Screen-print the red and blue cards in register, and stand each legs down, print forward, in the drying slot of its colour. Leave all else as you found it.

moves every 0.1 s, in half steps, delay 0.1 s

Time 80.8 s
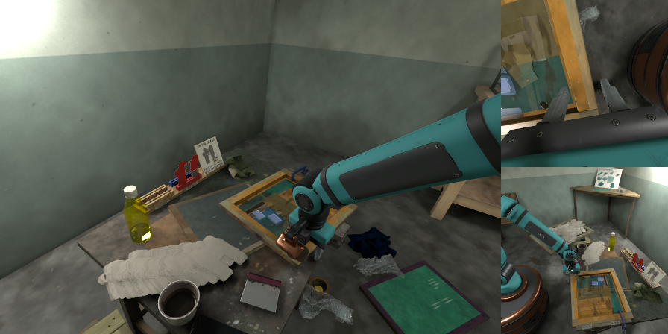C531 R545637370513598512569500428062

R499494499
R494470494
R484448485501496499540
R454444459504482498540
R421456429507468496540
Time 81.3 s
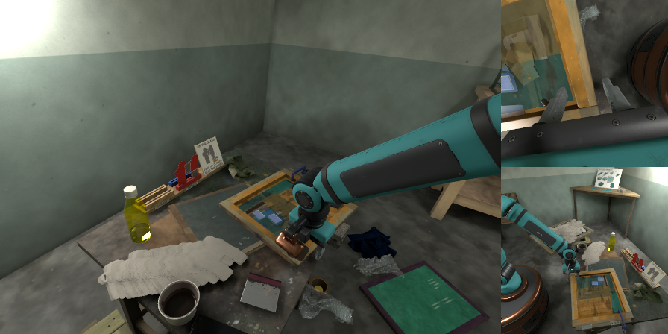C531 R543632369513598513570500429085

R391476406511454494525
R377492393512446492500
R370500389512442493500
R374502391511442495500
R392504406509450495500
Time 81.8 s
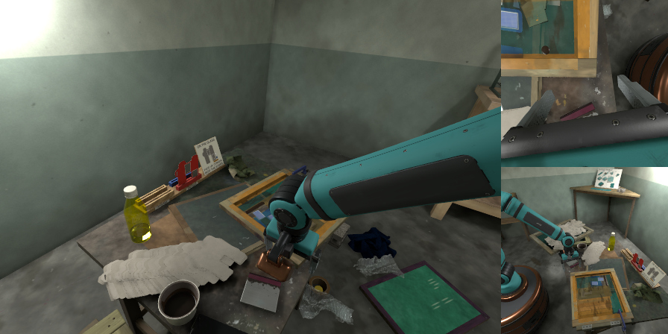C531 R522629351511596524589500455110

R417504425507462496500
R447502453504476498500
hold
hold
hold
